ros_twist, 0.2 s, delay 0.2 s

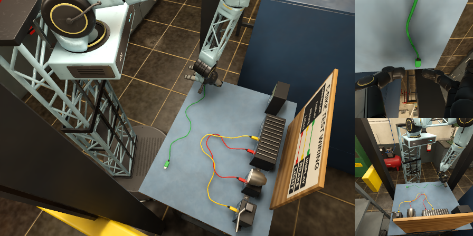R 496 243 45, 12 45 -89, -91 42 9, 37, tips 0 -31 158, 30 125 157, 0 29 160, -30 125 157. Base. Camera 409 -576 1038, -7 50 -86, 100 4 -5

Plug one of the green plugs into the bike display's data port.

twist: {linear: {x: -0.008, y: 0.013, z: -0.007}, angular: {x: 0.00, y: -0.03, z: 0.02}}
gripper: {position: 0.037}
thumb: {thumb_x: 0.000, thumb_y: 0.000, thumb_z: 0.000}
index: {index_x: 0.000, index_y: 0.000, index_z: 0.000}
middle: {middle_x: 0.000, middle_y: 0.000, middle_z: 0.000}
ring: {ring_x: 0.000, ring_y: 0.000, ring_z: 0.000}
cmd_vel: {linear: {x: 0.000, y: 0.000}, angular: {z: 0.00}}
